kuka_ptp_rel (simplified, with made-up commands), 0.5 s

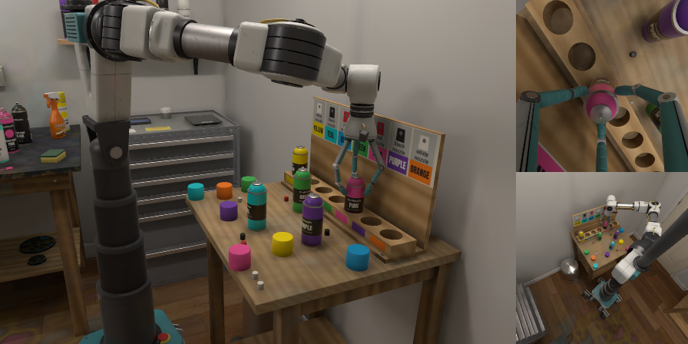R joints 80 68 -94 104 82 -78 -71, 529 -426 955, 0 0 -100, -31 95 0, 50, tips 0 -32 199, 26 15 199, -29 16 199. Torso joints 470. Base. Camera -273 -1122 1364, 54 78 -33, 82 -57 1

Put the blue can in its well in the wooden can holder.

GRIP(63.7)
SET_thumb({thumb_x 0.0, thumb_y -6.3, thumb_z 0.1})
SET_index({index_x 7.3, index_y 4.0, index_z 0.0})
SET_middle({middle_x -5.3, middle_y 2.8, middle_z 0.1})
